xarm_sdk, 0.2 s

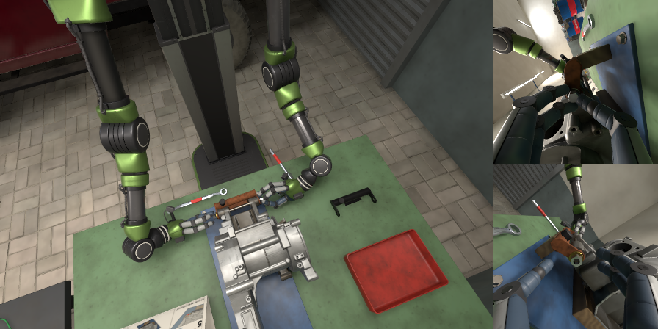R 473 -151 867, 0 100 1, 48 -1 88, 65, tips 0 -43 146, 12 38 147, -12 40 147. L 479 47 866, 0 -100 0, 45 0 -89, 3, tips 0 10 141, 12 -18 147, -12 -3 142. Base. Camera 717 -54 1682, -43 10 -90, 33 94 -5
right.set_servo_cartesian([472.9, -151.4, 866.7, 89.3, -28.8, -179.8])
right.set_gripper_position(438)
right.move_thumb(0.0, -43.0, 146.0)
right.move_index(11.5, 38.2, 146.6)
right.move_middle(-11.5, 39.8, 146.8)
left.set_servo_cartesian([478.8, 47.4, 865.6, -90.1, 26.5, 179.9])
left.set_gripper_position(20)
left.move_thumb(0.0, 9.5, 141.5)
left.move_index(11.5, -18.2, 147.0)
left.move_middle(-11.5, -3.1, 141.7)
base.move(0.0, 0.0, 0.0)

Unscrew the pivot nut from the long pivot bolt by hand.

right.set_servo_cartesian([472.9, -150.9, 864.7, 89.8, -32.2, -180.2])
right.set_gripper_position(299)
right.move_thumb(0.0, -32.0, 146.0)
right.move_index(11.5, 26.2, 146.6)
right.move_middle(-11.5, 27.9, 146.8)
left.set_servo_cartesian([475.5, 46.3, 864.1, -90.4, 26.7, 179.7])
left.set_gripper_position(0)
left.move_thumb(0.0, 1.8, 138.1)
left.move_index(11.5, -3.0, 141.4)
left.move_middle(-11.5, -3.4, 141.8)
base.move(0.1, 0.1, 0.0)
